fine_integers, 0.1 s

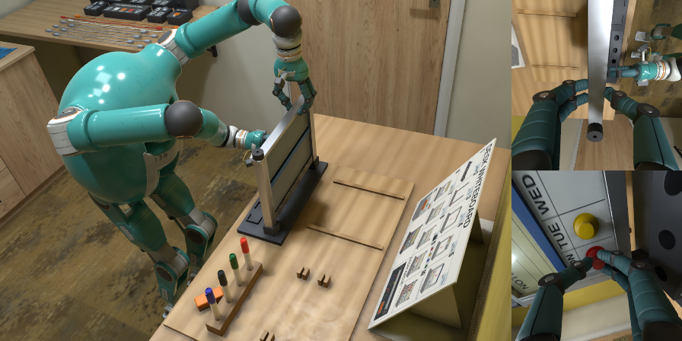R 535 104 113, 98 15 -10, -13 23 -97, 6, tips 0 -13 145, 12 9 146, -12 11 147. L 564 80 284, 1 1 -100, -100 0 -1, 17, tips 0 17 144, 12 -17 145, -12 -17 145. Base. Camera 1060 -836 980, -44 62 -65, 87 48 -14
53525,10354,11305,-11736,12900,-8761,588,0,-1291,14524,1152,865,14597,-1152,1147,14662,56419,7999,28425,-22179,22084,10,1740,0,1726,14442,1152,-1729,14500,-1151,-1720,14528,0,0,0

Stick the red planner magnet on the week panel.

54910,10353,11217,-11769,12907,-8731,0,0,-317,14112,1151,273,14330,-1151,252,14315,56528,8033,27710,-22173,22130,123,265,0,-1025,13104,1151,751,13324,-1151,497,13608,11,-1,0
